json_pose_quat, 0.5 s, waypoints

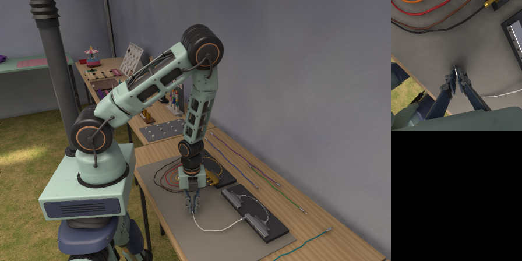R 299 105 25, 0 0 -100, 100 4 0, 8. Base. Camera 254 -689 791, 7 88 -47, 100 -8 -1
{"arm": {"position": [0.299, 0.105, 0.025], "rotation": [0.001, 0.693, 0.721, 0.000], "gripper": 0.008}, "base": [0.000, 0.000, 0.000]}

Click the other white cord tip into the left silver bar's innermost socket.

{"arm": {"position": [0.315, 0.102, 0.045], "rotation": [0.004, 0.755, 0.655, -0.002], "gripper": 0.000}}
